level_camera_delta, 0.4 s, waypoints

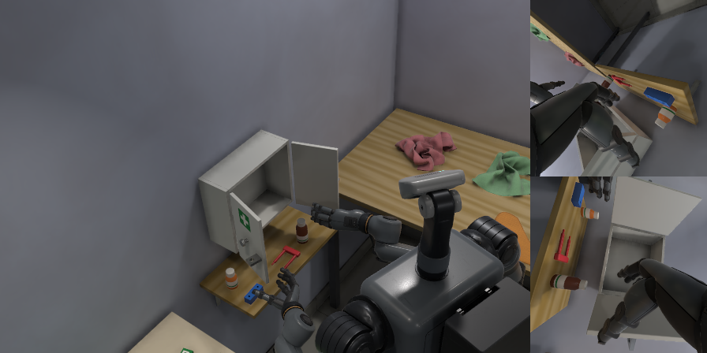R 96 1318 1431, -30 38 88, -94 -28 -20, 96, tips 17 -13 122, 29 106 123, 6 107 125, -18 107 121. L -115 1390 1211, -75 -6 66, -60 -37 -71, 96, tips 17 13 122, 29 -106 123, 6 -107 125, -18 -107 121. Base. Camera 1501, -6 62 78, 100 9 0

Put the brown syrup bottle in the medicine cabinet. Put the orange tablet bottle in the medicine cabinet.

R448598521512456477500t500500500i500500500m500500500r500500500 L440557559506490448500t500500500i500500500m500500500r500500500 B500500500
